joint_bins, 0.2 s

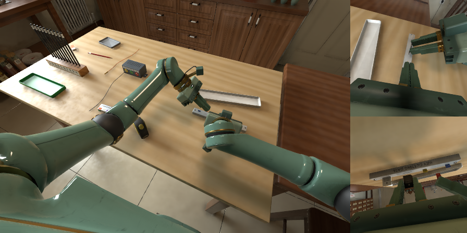R joints 62 14 -87 99 34 -106 122, 545 -15 48, 80 -4 -59, 5 100 0, 23. L joints 48 12 -23 69 -139 105 74, 560 61 58, -4 -79 -61, -100 6 -1, 0. Torso joints 296. Base. Camera 151 28 523, 55 23 -80, 38 -93 0

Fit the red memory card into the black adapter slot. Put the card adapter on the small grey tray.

129 129 135 135 140 121 126 0 133 133 125 146 127 141 145 0 128 128 128 128
